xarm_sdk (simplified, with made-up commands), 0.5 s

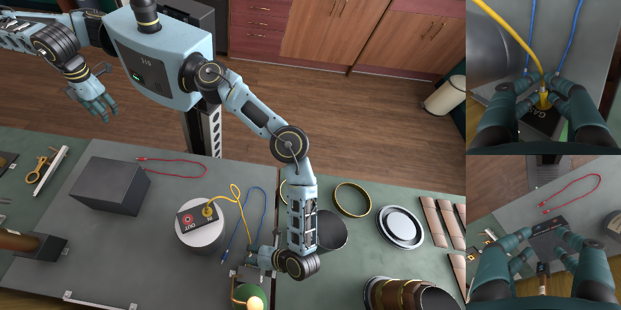R 280 -43 344, 0 -1 -100, 0 100 -1, 34, tips 19 -25 131, 19 25 131, -19 25 131, -19 -25 131. L 346 566 65, 11 -49 -86, -30 81 -50, 1, tips 18 6 132, 19 -11 132, -19 -13 130, -19 13 130. Base. Camera 469 530 846, -47 -25 -85, -53 85 4
right.set_servo_cartesian([279.7, -43.2, 344.5, -179.7, -0.2, 179.9])
right.set_gripper_position(257)
right.move_thumb(18.6, -25.1, 130.6)
right.move_index(18.6, 24.8, 131.2)
right.move_middle(-18.6, 24.8, 131.2)
right.move_ring(-18.6, -24.8, 131.2)
left.set_servo_cartesian([345.6, 566.1, 64.5, -149.7, -3.1, -161.8])
left.set_gripper_position(9)
left.move_thumb(18.3, 6.3, 131.7)
left.move_index(18.6, -11.1, 132.2)
left.move_middle(-18.6, -13.1, 129.9)
left.move_ring(-18.6, 12.6, 130.0)
base.move(0.0, 0.0, 0.0)

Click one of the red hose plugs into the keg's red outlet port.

right.set_servo_cartesian([276.1, -27.7, 243.9, -183.3, -0.2, 167.6])
right.set_gripper_position(261)
right.move_thumb(18.6, -24.7, 130.8)
right.move_index(18.6, 25.4, 131.5)
right.move_middle(-18.6, 25.4, 131.5)
right.move_ring(-18.6, -25.4, 131.5)
left.set_servo_cartesian([311.2, 586.1, 168.4, -149.7, -3.1, -161.8])
left.set_gripper_position(261)
left.move_thumb(18.2, 25.2, 130.6)
left.move_index(18.6, -25.9, 130.9)
left.move_middle(-18.6, -24.9, 130.8)
left.move_ring(-18.6, 25.6, 131.0)
base.move(0.0, -0.1, 0.0)
